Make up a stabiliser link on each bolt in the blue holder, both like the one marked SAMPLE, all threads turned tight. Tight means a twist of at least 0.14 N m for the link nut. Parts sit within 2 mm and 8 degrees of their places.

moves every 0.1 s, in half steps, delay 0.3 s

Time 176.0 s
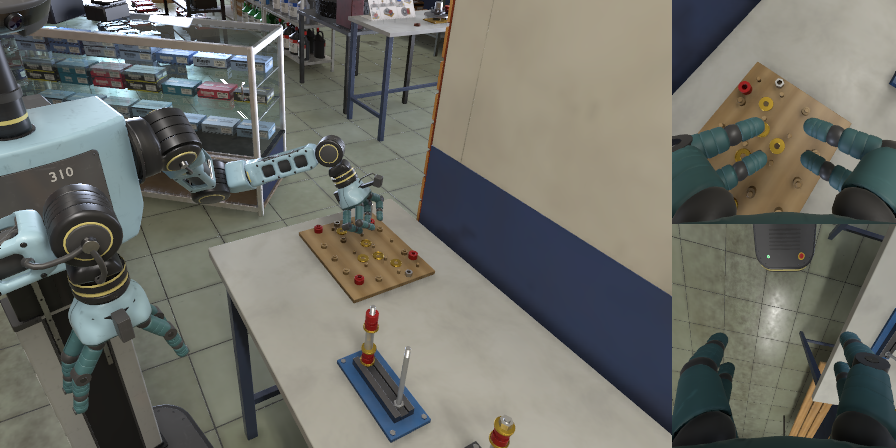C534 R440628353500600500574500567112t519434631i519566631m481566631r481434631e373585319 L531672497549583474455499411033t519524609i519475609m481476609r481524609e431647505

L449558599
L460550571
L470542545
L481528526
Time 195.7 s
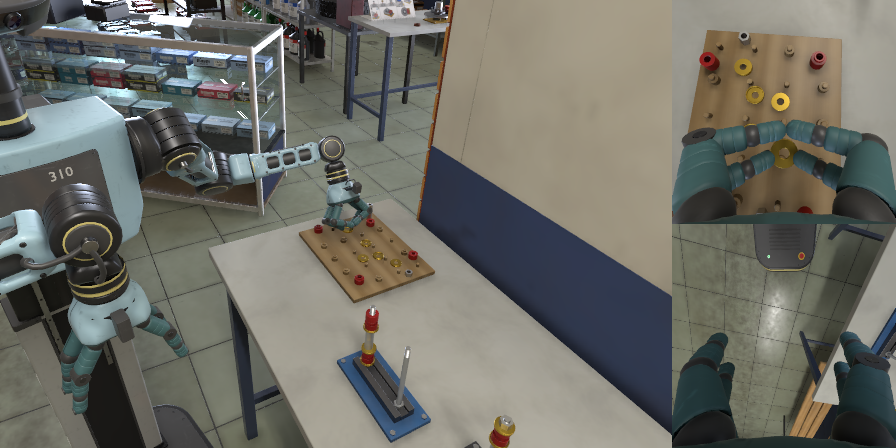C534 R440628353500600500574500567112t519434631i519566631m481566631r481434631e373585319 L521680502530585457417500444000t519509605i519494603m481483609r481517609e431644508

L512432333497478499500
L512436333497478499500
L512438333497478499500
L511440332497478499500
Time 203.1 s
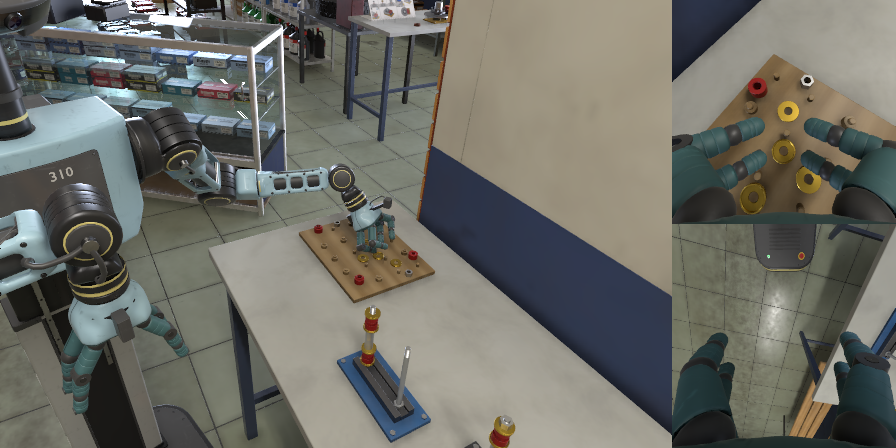C534 R440628353500600500574500567112t519434631i519566631m481566631r481434631e373585319 L543691500556578472455500411033t519525609i519476609m481476609r481524609e436648504

L498520501t500488500i500512500m500512500r500488500
L497514499t500488500i500512500m500512500r500488500
Lt500499499i500502499m500502499r500498499
Lt500498498i500504497m500505496r500494496
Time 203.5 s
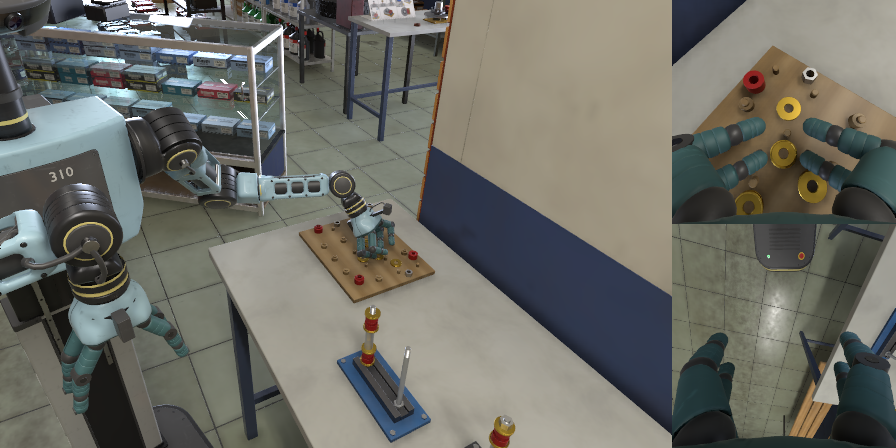C534 R440628353500600500574500567112t519434631i519566631m481566631r481434631e373585319 L543695500556578471455500411028t519522609i519478609m481478609r481522610e436649503

Lt500497496i500507494m500510493r500490493
Lt500493496i500510493m500513492r500488492
Lt500495497
L498502501t500498499i500503498
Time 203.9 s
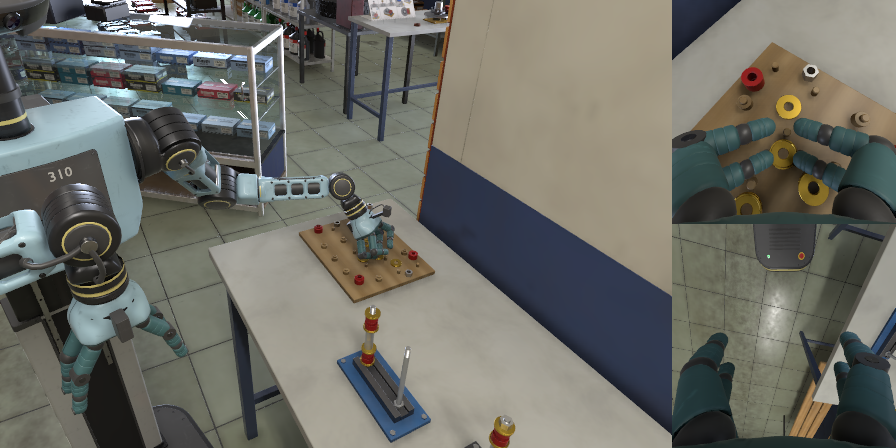C534 R440628353500600500574500567112t519434631i519566631m481566631r481434631e373585319 L543696500556578472455500411011t519514607i519487607m481482609r481517609e437649502

hold
Li500499501
hold
Li500500501
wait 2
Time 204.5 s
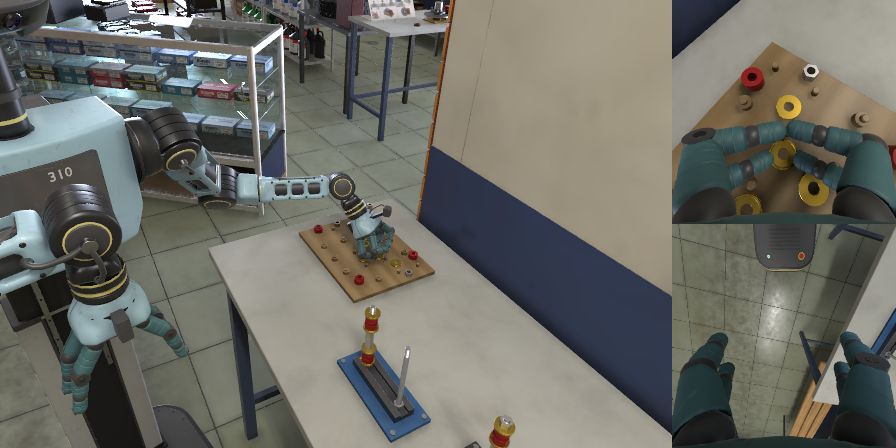C534 R440628353500600500574500567112t519434631i519566631m481566631r481434631e373585319 L543696500556578472455500411000t519510605i519494604m481482609r481517609e437649502

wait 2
L498486501
L501470497
L510450479500496500500
L523438454500492500500
L537432424500488500500
L552432398499486498500
L558430375499482498500
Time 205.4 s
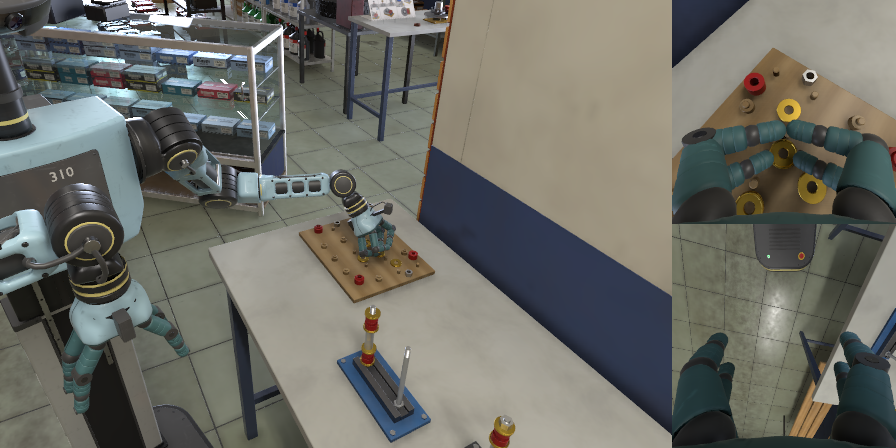C534 R440628353500600500574500567112t519434631i519566631m481566631r481434631e373585319 L543693499556578472456500410000t519510605i519494604m481482610r481517609e437648503

L558428361499480498500
L554426350500478500500e581500463
L545424343501476497500e586496457
L534426338501474497500e588492449
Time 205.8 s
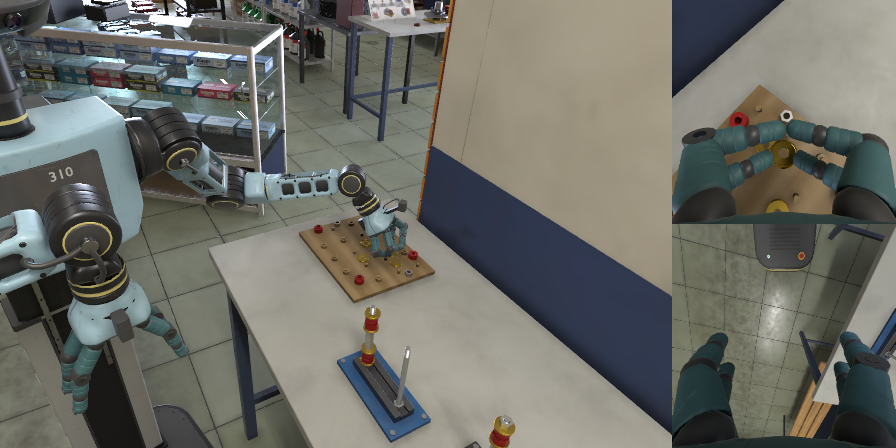C534 R440628353500600500574500567112t519434631i519566631m481566631r481434631e373585319 L552681482558578477464500407000t519510605i519494604m481483610r481517609e446649500

L523428336499474498500
L512430333499474498500
L501434334499474498500
L488436332499474498500
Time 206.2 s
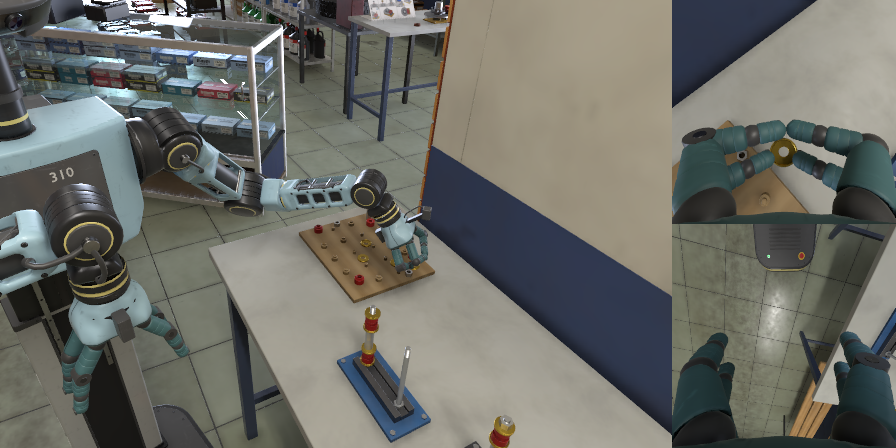C534 R440628353500600500574500567112t519434631i519566631m481566631r481434631e373585319 L560671458561578485476500403000t519510605i519494604m481483609r481516609e460648492

L476436333499476498500
L463440334499476498500
L452444336499476498500
L443450344499478498500e533484370
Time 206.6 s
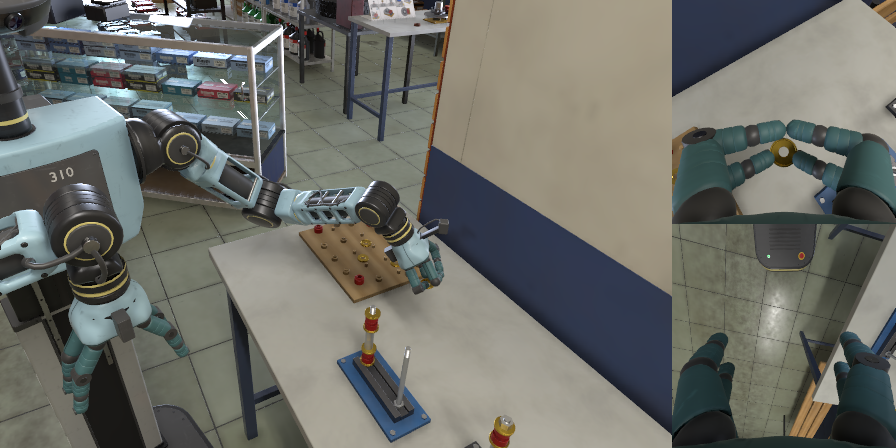C534 R440628353500600500574500567112t519434631i519566631m481566631r481434631e373585319 L560661431562578494490500400000t519510605i519494604m481483610r481516609e472647477

L439458356499480498500e521482377
L440468377499482498500e509484392
L446480397499486498500e500486407
L456494424499490498500
